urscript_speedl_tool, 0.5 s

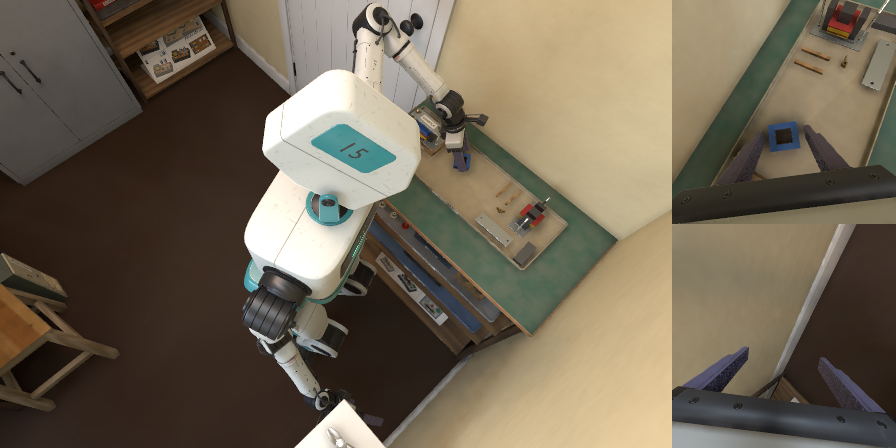R 103 1627 11, 62 77 -15, -65 61 44, 128. L 421 1202 773, 39 92 -9, -22 -1 -98, 73. Base. Camera 2038, 0 91 41, 100 0 0

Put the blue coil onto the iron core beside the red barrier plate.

speedl(in_tool([0.000, 0.000, 0.000, 0.00, 0.00, 0.00]), a=5) # right
rq_move(0) # right
speedl(in_tool([-0.009, -0.001, 0.024, 0.00, 0.00, 0.00]), a=5) # left
rq_move(123) # left
set_base([0.000, 0.000, 0.000])
